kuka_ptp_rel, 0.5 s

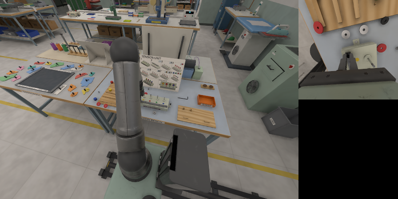R joints 72 35 -2 114 2 31 -68, 174 -451 58, 0 0 -100, -12 -99 0, 9. Torso joints 510. Base. Camera -48 75 737, 16 -62 -77, -97 -25 0

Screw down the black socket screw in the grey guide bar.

PTP_REL {A1 -12.24, A2 1.43, A3 -15.01, A4 -0.15, A5 16.21, A6 1.85, A7 46.31}
GRIP(6.1)
